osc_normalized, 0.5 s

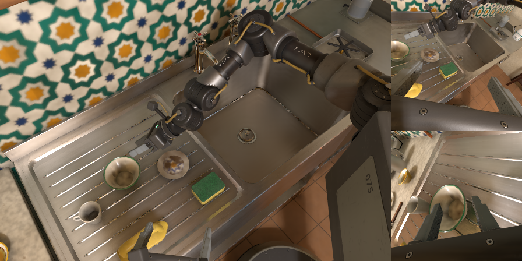R 658 -271 1003, 76 25 -59, -4 -90 -44, 50. L 461 33 1229, -8 -88 -46, -99 0 16, 110. Camera 403 200 1851, 8 -55 -83, -99 -14 0

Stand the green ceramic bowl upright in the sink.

[0.026, 0.022, -0.025, -0.001, 0.003, 0.008, 0.09, 0.000, 0.000, 0.000, 0.000, 0.000, 0.000, -1.00]
